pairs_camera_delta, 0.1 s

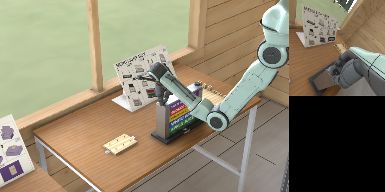R 91 21 2087, 0 85 52, 37 -49 79, 18, tips 16 37 148, 31 73 150, 7 75 150, -13 52 68. Base. Camera 1344, -1 -85 -52

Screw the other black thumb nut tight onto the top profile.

position x=+2 y=-1 z=-2 rotation rx=-0.2 ry=+0.3 rz=+0.1 grip=+1 thumb thumb_x=+0 thumb_y=-1 thumb_z=+0 index index_x=+0 index_y=+1 index_z=+0 middle middle_x=-1 middle_y=+0 middle_z=+0 ring ring_x=+0 ring_y=+0 ring_z=+0 | base forward=+0 left=+0 turn_left=+0.0
